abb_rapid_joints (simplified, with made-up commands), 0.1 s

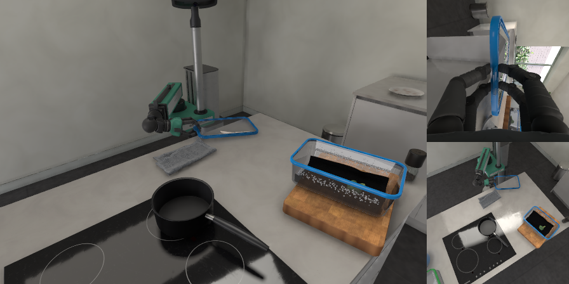R joints -48 2 6 74 -114 -97, 148 431 927, -93 28 -25, -24 7 97, 4, tips 19 -14 145, 18 7 144, -18 6 144, -18 -8 145. Torso joints 659. Camera 752 1405 1495, -51 -70 -50, -80 60 -3
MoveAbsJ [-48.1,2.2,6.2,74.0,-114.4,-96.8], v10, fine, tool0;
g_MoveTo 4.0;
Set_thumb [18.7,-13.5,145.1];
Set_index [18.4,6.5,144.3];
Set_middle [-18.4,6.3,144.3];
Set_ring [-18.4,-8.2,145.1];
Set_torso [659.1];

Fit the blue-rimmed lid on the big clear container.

MoveAbsJ [-48.0,2.2,6.2,74.2,-114.5,-96.7], v200, fine, tool0;
g_MoveTo 0.4;
Set_thumb [18.7,7.7,134.1];
Set_index [18.4,-22.2,126.5];
Set_middle [-18.4,-21.9,126.8];
Set_ring [-18.4,22.5,126.2];
Set_torso [686.5];
